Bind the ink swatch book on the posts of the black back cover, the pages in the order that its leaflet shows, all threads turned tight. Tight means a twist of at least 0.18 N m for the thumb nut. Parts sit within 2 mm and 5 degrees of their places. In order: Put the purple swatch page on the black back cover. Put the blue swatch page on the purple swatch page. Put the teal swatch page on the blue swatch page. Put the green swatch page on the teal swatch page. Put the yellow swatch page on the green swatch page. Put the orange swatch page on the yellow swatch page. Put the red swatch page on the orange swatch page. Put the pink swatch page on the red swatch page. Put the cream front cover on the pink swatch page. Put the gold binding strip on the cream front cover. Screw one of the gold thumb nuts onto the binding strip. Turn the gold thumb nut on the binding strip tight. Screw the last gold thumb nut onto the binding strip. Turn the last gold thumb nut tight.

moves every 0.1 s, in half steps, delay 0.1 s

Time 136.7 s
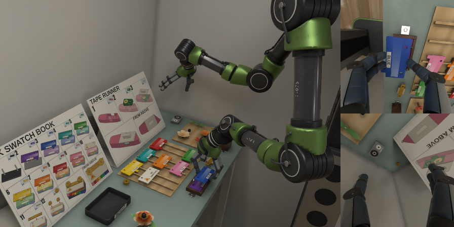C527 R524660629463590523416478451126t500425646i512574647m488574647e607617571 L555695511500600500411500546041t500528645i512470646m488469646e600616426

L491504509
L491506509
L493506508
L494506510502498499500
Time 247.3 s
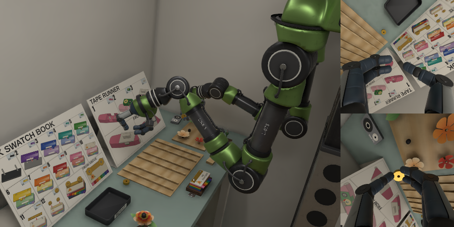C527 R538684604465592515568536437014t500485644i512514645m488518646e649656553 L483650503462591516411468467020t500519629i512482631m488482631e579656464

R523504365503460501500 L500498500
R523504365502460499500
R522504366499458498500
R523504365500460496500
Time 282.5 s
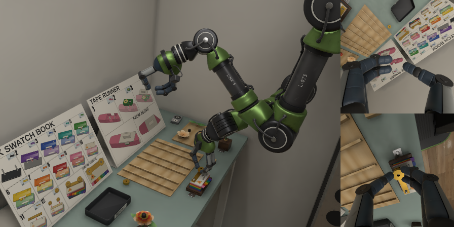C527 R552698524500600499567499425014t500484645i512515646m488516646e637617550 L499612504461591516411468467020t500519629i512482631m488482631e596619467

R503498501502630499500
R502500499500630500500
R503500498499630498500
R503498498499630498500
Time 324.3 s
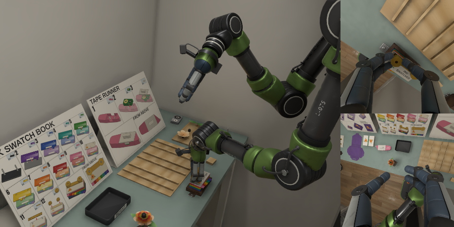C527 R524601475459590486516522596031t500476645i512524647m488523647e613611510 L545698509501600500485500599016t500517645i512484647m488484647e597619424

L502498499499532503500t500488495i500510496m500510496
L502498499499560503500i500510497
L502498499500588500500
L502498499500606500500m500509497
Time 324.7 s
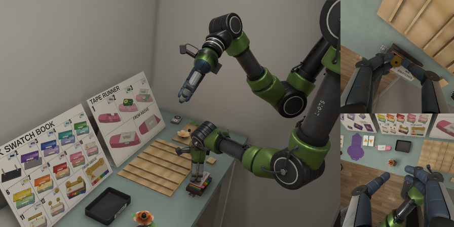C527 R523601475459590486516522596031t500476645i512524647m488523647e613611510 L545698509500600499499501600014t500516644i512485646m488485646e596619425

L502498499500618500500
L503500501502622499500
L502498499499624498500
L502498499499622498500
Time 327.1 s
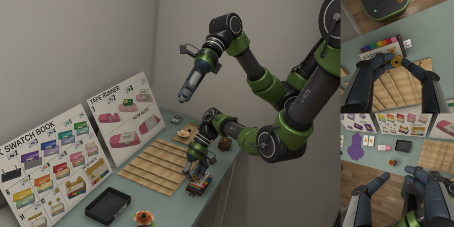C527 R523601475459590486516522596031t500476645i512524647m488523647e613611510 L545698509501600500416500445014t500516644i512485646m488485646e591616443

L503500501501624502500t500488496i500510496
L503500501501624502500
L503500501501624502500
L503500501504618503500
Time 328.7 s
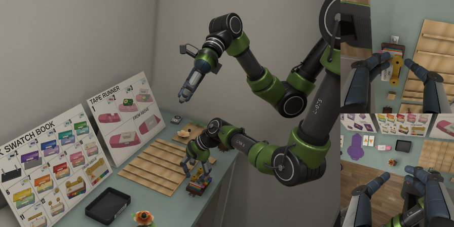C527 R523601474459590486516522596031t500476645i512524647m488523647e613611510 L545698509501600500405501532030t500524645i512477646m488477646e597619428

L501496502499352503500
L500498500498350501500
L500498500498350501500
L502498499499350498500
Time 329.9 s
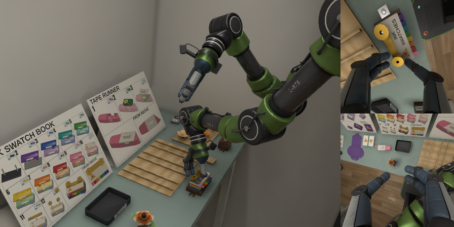C527 R523601475459590486516522596031t500476645i512524647m488523647e614611510 L545698509498600500561501421031t500524645i512477646m488476646e578609455

L502498499503350496500
L503496501503350498500
L503498501503350498500
L503498501502350499500
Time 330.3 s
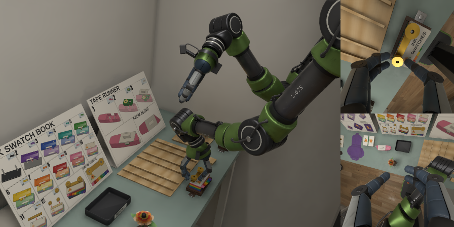C527 R523601475459590486516522596031t500476645i512524647m488523647e614611510 L545698509499600499600501494031t500524645i512477646m488476646e579612447

L503498501503350501500
L503498501503350501500
L503498501504350503500
L501498502505354502500
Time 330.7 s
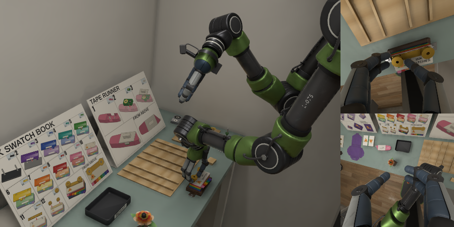C527 R523601475459590486516522596031t500476645i512524647m488523647e614611510 L545698509500600498570502571031t500524645i512477646m488476646e587617434

L502496503505368502500
L502496503504392503500
L500496504504430503500
hold
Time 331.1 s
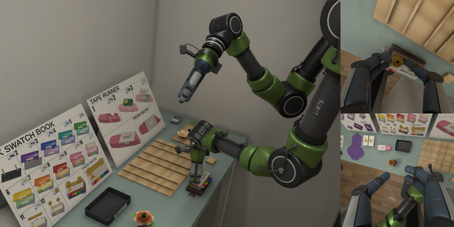C527 R524601474459590486516522596031t500476645i512524647m488523647e613611510 L545698509501600499500501600031t500524645i512477646m488476646e595619426

hold
hold
hold
hold
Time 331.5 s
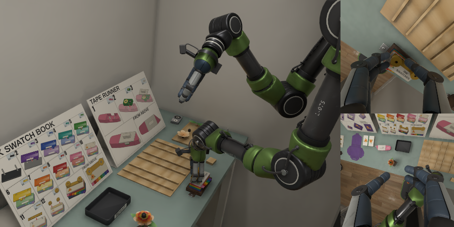C527 R523601475459590486516522596031t500476645i512524647m488523647e613611510 L545698509500600500485500599031t500524645i512477646m488476646e596619424

L503500498t500492500i500509500m500509500
L504502500501502502500t500489500i500511500m500512500
Lt500489500i500511500m500511500
L503500501t500498499i500502499m500501499
Lt500494497i500505497m500504497
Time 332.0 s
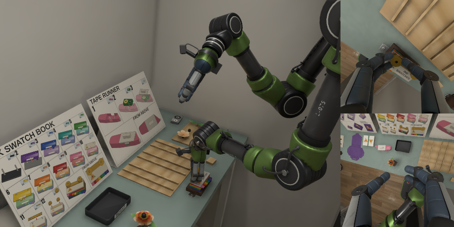C527 R523601474459590486516522596031t500476645i512524647m488523647e613611510 L545698509499600500486500599016t500517646i512483647m488484647e597619424

L502500499500504500500t500489494i500509495m500508495
L502500499500524500500m500509497
L502500499500550500500t500488495i500510497m500510497
L502500499498580501500t500489496
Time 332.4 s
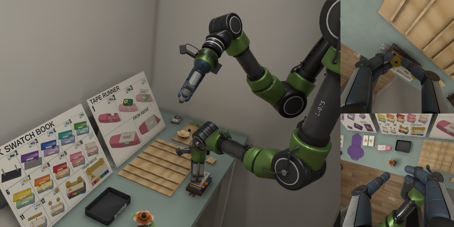C527 R523601475459590486516522596031t500476645i512524647m488523647e613611510 L545698509499600500492500600015t500516644i512484646m488484646e597619424

L503498501498602501500m500509497
L502500499500616500500
L503498501500622500500
L502498499499622498500
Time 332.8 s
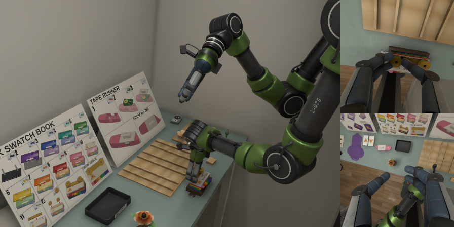C527 R524601475459590486516522596031t500476645i512524647m488523647e613611510 L545698509499600500547501588014t500516644i512485646m488485646e592618429

L502500499499622498500
L502500499499622498500
L502500499499622498500
L502500499497622499500
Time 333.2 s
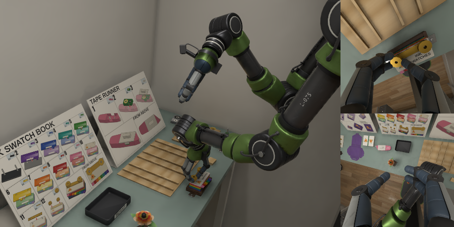C527 R523601475459590486516522596031t500476645i512524647m488523647e613611510 L545698509499600501593501537014t500516644i512485646m488485646e584616438

L502500499497622499500
L501500497496622500500
L501500497497622502500
L502500499497622502500
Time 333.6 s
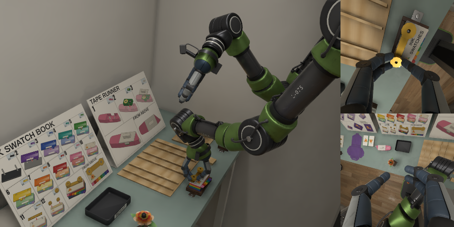C527 R523601474459590486516522596031t500476645i512524647m488523647e613611510 L545698509499600501595501468014t500516644i512485646m488485646e578611448

L502500499497622502500
L502500499497622502500
L500500500498624501500
L500500500498624501500
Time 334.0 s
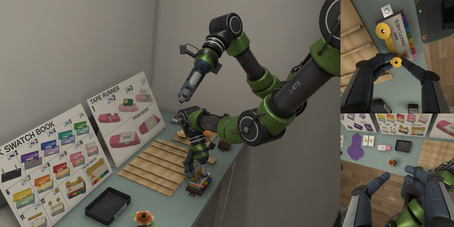C527 R523601474459590486516522596031t500476645i512524647m488523647e614611510 L545698508499600501560501420014t500516644i512485646m488485646e578609455

L500500500497624502500
L500500500497622504500
L500500500497622504500
L501500502499622503500
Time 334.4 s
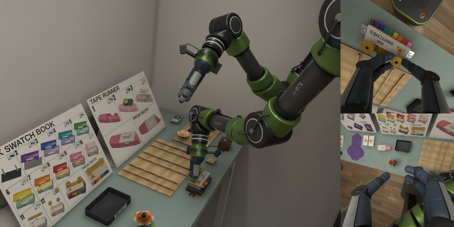C527 R523601475459590486516522596031t500476645i512524647m488523647e614611510 L545698508500600500485501401014t500516644i512485646m488485646e583610454

L501500502499624503500
L501500502499624503500
L501500502500624504500
L501500502500624504500
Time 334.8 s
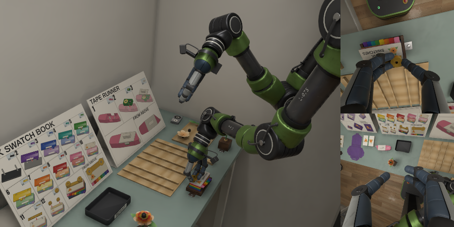C527 R523601474459590486516522596031t500476645i512524647m488523647e614611510 L545698508501600500425500434014t500517644i512485646m488485646e589614446

L501500502502624503500
L502500503501624502500
L504500503501622502500
L504500503501622502500
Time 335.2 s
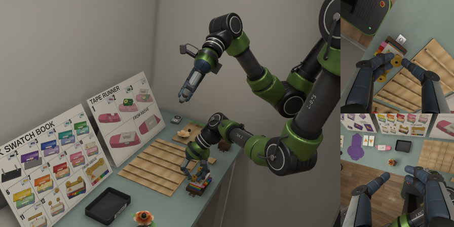C527 R524601475459590486516522596031t500476645i512524647m488523647e613611510 L545698509501600499401500489014t500517644i512485646m488485646e594618435

L503500501504620503500
L503500501504608503500
L501498502504592503500t500491497i500507498m500506498
L501498502504560503500t500497499i500502499m500502499
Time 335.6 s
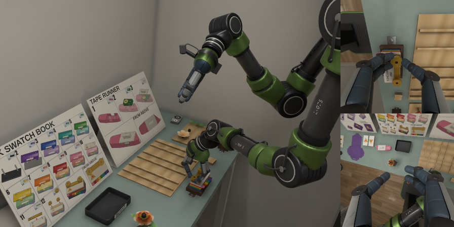C527 R523601475459590486516522596031t500476645i512524647m488523647e613611510 L545699509500600499420501560014t500517644i512485646m488485646e597619426

L501500502503534501500t500501500i500499500m500499500
L501498502t500502500i500498500m500498500
L503498501500498500500t500503500i500497500m500497500
L503496501500468500500t500504500i500496500m500496500
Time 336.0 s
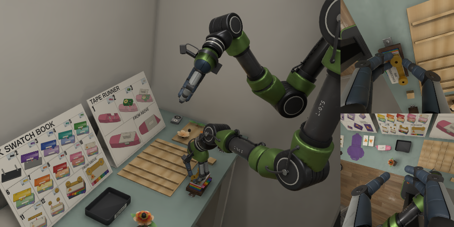C527 R524601475459590486516522596031t500476645i512524647m488523647e613611510 L545698509500600500434500575019t500519645i512483646m488483646e598619423

L502496499500436500500t500504500i500494500m500494500
L502496499500402500500t500504500
L500498500501380502500t500503501
L500498500501366502500m500499501
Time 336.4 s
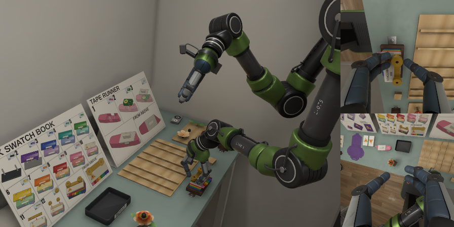C527 R523601474459590486516522596031t500476645i512524647m488523647e613611510 L545698508501600500411501546029t500523645i512477646m488477646e597619425

L500498500501356502500
L500496500501352502500
L500496500498350501500
L502496499498350501500
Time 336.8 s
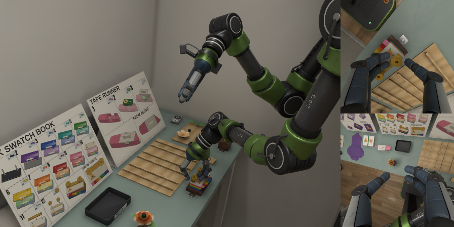C527 R523601475459590486516522596031t500476645i512524647m488523647e613611510 L545698509500600501406500467031t500525645i512476646m488476647e594618436

L502498499497350499500
L503498498499350498500
L503498498499350498500
L503498498501350497500
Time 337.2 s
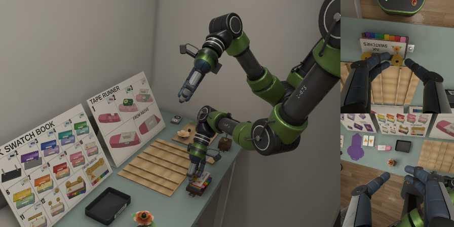C527 R523601475459590486516522596031t500476645i512524647m488523647e613611510 L545698509499600501464501407031t500525645i512476646m488477647e587613449

L503498498501350497500
L503496498501350497500
L503496498501352497500
L504496500503352496500
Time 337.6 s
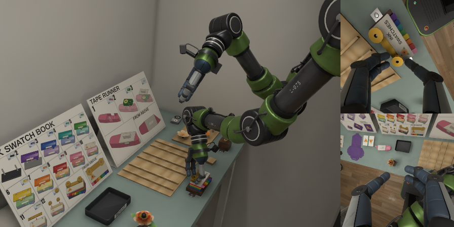C527 R523601475459590486516522596031t500476645i512524647m488523647e614611510 L545698509498600500547501412031t500525645i512476646m488477647e580609455

L504498500503350496500
L504498500503350496500
L503498501503350498500
L503498501503350498500
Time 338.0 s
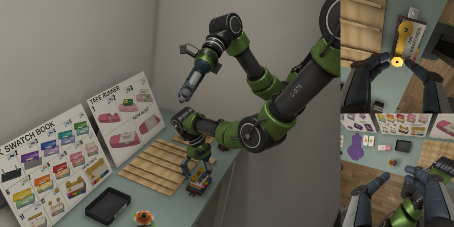C527 R523601475459590486516522596031t500476645i512524647m488523647e614611510 L545698509498600499597502477031t500525645i512476646m488477647e578611450

L503498501503350498500
L503498501504350500500
L501498502504350500500
L501498502504350500500
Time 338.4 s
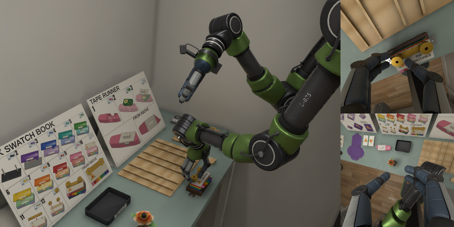C527 R523601475459590486516522596031t500476645i512524647m488523647e614611510 L545698509499600499581502558031t500525645i512476646m488477647e584616438

L501498502505350502500
L501498502504362503500
L501498502504382503500
L499498503504420503500
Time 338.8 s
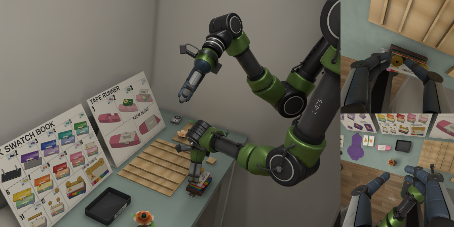C527 R524601474459590486516522596031t500476645i512524647m488523647e614611510 L545698509500600498511502599031t500525645i512476646m488477647e594619427

L499498503504456503500
hold
hold
hold
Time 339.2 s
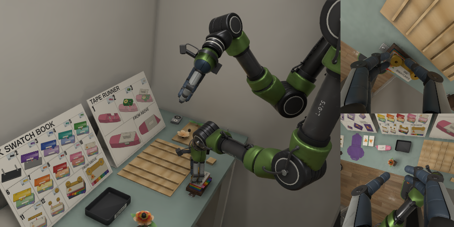C527 R523601475459590486516522596031t500476645i512524647m488523647e613611510 L545698509500600500485500599031t500525645i512476646m488477647e597619424

hold
Lt500493500i500506500m500507500
L503500501500502500500t500488500i500511500m500512500
Lt500489500i500511501
L503500501500502500500t500498500i500504500m500503499
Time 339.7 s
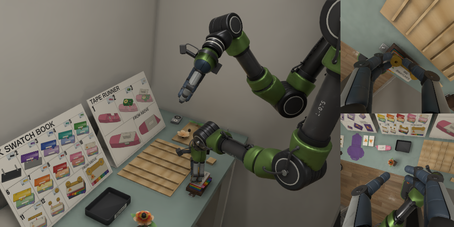C527 R523601474459590486516522596031t500476645i512524647m488523647e613611510 L545698509500600500485500599018t500518646i512482647m488483648e597619424

Lt500495497i500503498m500505497
L503500501500506500500t500490495i500507496m500509496
L503500501500526500500t500487494i500508496m500511496
L502498499500554500500t500488495
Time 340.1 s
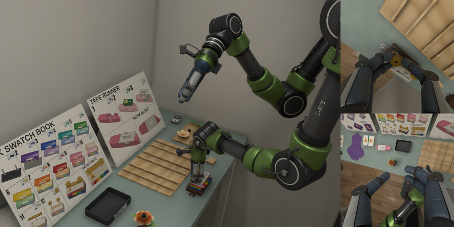C527 R523601474459590486516522596031t500476645i512524647m488523647e613611510 L545698509500600500487500599016t500517645i512483646m488483647e597619424

L502498499500586500500t500489496i500508497
L503498498500608500500
L504498500500622500500t500488495i500509497m500511496
L503498501500628500500
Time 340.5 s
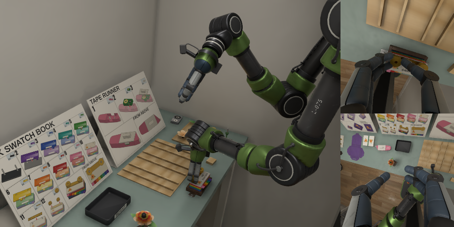C527 R524601475459590486516522596031t500476645i512524647m488523647e613611510 L545698509499600500534501594015t500516645i512483646m488484647e593619427

L502498499500630500500
L502498499499630498500m500511496
L502498499499630498500
L502498499497630499500
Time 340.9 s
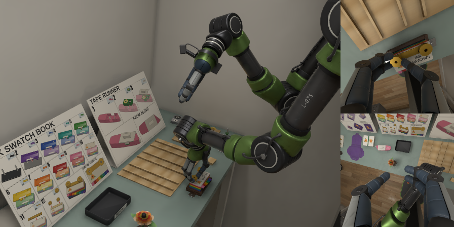C527 R523601475459590486516522596031t500476645i512524647m488523647e614611510 L546698509499600500589501546015t500516645i512484646m488484646e585616437

L502498499497630499500
L501498497498630501500
L501498497498630501500
L501498497498630501500
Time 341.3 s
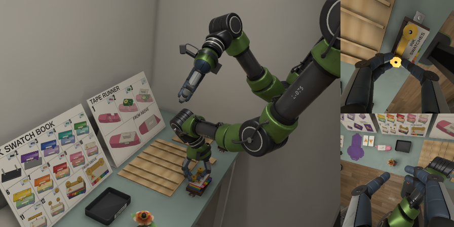C527 R523601475459590486516522596031t500476645i512524647m488523647e614611510 L546698509499600501596501474015t500516644i512484646m488484646e578612447

L502500499497632502500
L500500500497632502500
L500498500497632502500
L500498500497630502500
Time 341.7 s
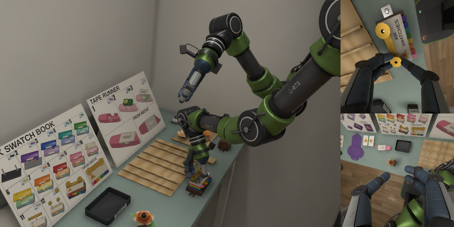C527 R523601475459590486516522596031t500476645i512524647m488523647e614611510 L545698508500600501553501415015t500516644i512484646m488484646e578609454

L500498500498630501500
L498500501499630503500
L498500501499632503500
L501500502500632504500
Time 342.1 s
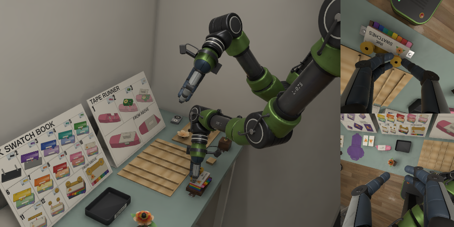C527 R523601475459590486516522596031t500476645i512524647m488523647e614611510 L545698508501600500482501402015t500516645i512484646m488484646e583610454

L501498502500632504500
L499498503500632504500
L499498503499632503500
L500500504501632502500
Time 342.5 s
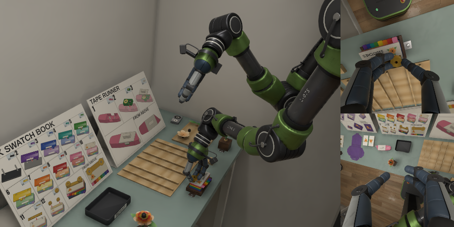C527 R523601475459590486516522596031t500476645i512524647m488523647e614611510 L545698508501600500420500440015t500516645i512484646m488485646e590615445

L502500503502632503500
L502498503504632503500
L504498503504632503500
L502498503504628503500
